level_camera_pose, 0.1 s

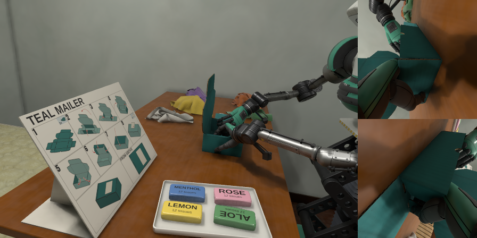R 223 409 1095, -74 57 36, -31 19 -93, 0, tips 15 41 123, 21 53 125, 4 52 125, -13 49 121, -28 51 110. L 177 405 886, -61 70 37, -37 16 -92, 15, tips 15 -28 123, 22 -59 123, 4 -58 124, -13 -60 120, -27 -61 109. Base. Camera 434, 2 32 95, 100 -5 0
R556602524426557536469519407000t500500500i500500500m500500500r500500500l500500500 L544601472439570537463516408015t500500500i500500500m500500500r500500500l500500500 B500500500

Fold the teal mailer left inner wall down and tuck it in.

R555603524426557536469519407000t502534480i499477488m501493496r500498499 L544604472438568538461516409019t500499500i499494503m500497502r500498501l500498500
